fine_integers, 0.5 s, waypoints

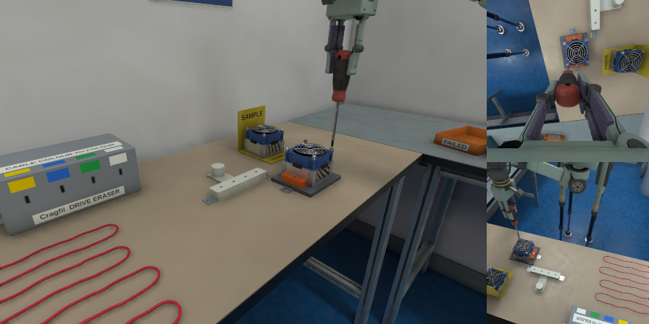R 674 -178 1078, 0 0 -100, 100 -7 0, 33. Base. Camera 314 400 1128, 71 -59 -40, -64 -77 1
67447,-17769,107804,-22942,-21426,-3,3291,0,0,0

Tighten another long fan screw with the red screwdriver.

67447,-17775,107846,-6481,-30719,-7,2331,-6,1,1
